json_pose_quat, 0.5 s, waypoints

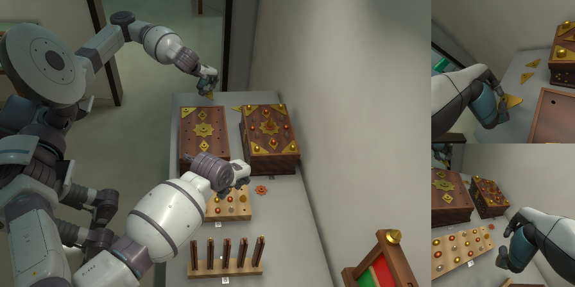R 699 -215 241, 0 0 -100, 78 63 0, 13, tips 24 34 133, 26 82 135, 9 54 93. L 651 395 146, 0 0 -100, -67 -75 0, 6, tips 24 -38 134, 27 -74 136, 9 -55 79. Base. Camera 587 -807 1130, 6 66 -74, 100 -6 2
{"right": {"position": [0.699, -0.215, 0.241], "rotation": [0.001, 0.431, 0.903, 0.000], "gripper": 0.013, "thumb": [0.024, 0.034, 0.133], "index": [0.026, 0.082, 0.135], "middle": [0.009, 0.054, 0.093]}, "left": {"position": [0.651, 0.395, 0.146], "rotation": [0.001, 0.934, -0.356, -0.001], "gripper": 0.006, "thumb": [0.024, -0.038, 0.134], "index": [0.027, -0.074, 0.136], "middle": [0.009, -0.055, 0.079]}, "base": [0.000, 0.000, 0.000]}

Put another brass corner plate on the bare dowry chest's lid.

{"right": {"rotation": [0.000, 0.430, 0.903, 0.001], "thumb": [0.025, 0.034, 0.133]}, "left": {"position": [0.689, 0.296, 0.160], "rotation": [0.002, 0.925, -0.381, -0.003], "gripper": 0.000, "thumb": [0.025, -0.052, 0.127], "index": [0.029, -0.062, 0.129]}}
